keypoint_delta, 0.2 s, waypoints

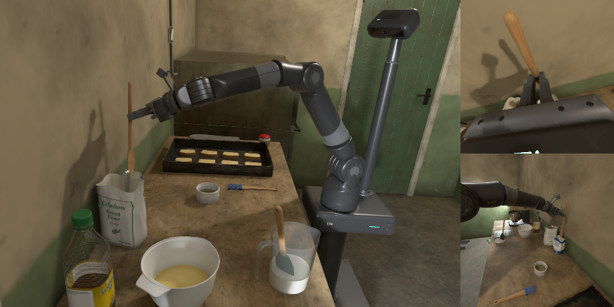R -284 268 970, -92 39 7, 9 2 100, 11. Camera 1499, 2 36 93, 100 -5 0

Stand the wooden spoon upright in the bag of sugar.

R501524500500500511498499490
